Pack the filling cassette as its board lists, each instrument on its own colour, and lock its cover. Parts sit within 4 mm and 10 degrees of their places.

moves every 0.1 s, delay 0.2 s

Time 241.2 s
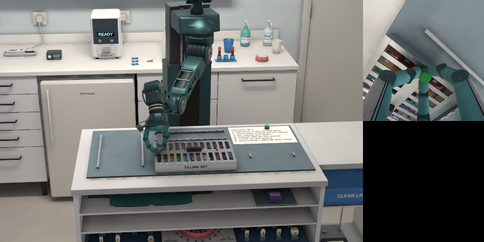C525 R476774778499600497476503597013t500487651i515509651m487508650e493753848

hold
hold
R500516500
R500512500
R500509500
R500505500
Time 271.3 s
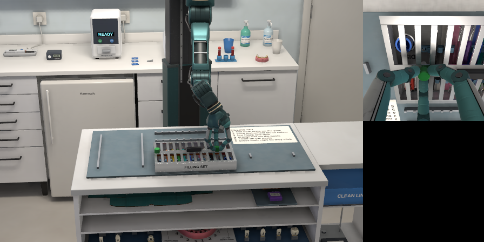C525 R537773782500600500410500544019t500484652i515509652m484509653e522729855

Rt500496499i503502499m496502499
Rt500491500i507504500m493504499
hold
Rt500495501m496502500
hold
R500498500
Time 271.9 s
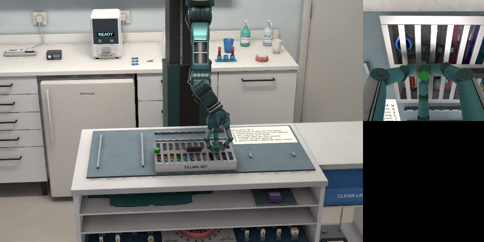C525 R537772783500600500410500544033t500475652i521512652m478513652e522729855

R500494499
R500488499
R500484499
R500474500
R500461500
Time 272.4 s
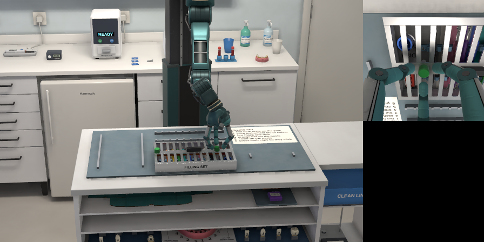C525 R537769782500600500410500544037t500474652i523513652m477513652e522729854

R500453500
R500453500
R500462500
R500475500
R500487500
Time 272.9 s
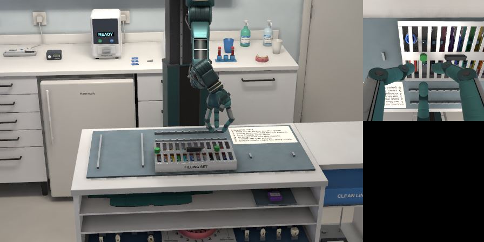C525 R537749782500600499410500544037t500474652i523513652m477513652e522723850

hold
hold
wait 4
R500501500
hold
hold
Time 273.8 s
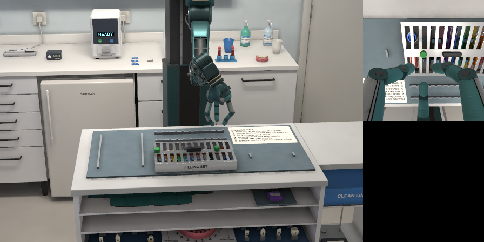C525 R537744782500600500410500544037t500474652i523513652m477513652e522719847

hold
hold
hold
hold
hold
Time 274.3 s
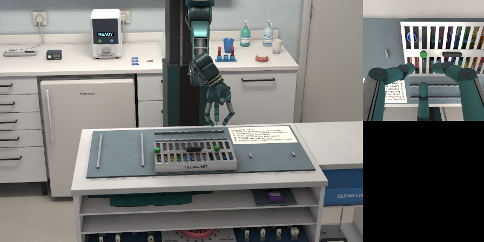C525 R537745782500600500410500544037t500474652i523513652m477513652e522720847

hold
hold
hold
hold
hold
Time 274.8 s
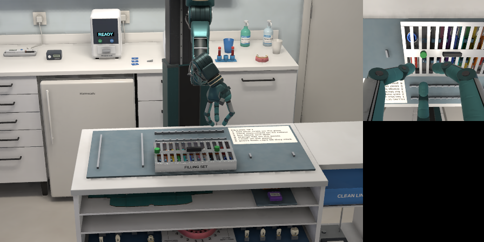C525 R537745782500600500410500544037t500474652i523513652m477513652e522720847

done
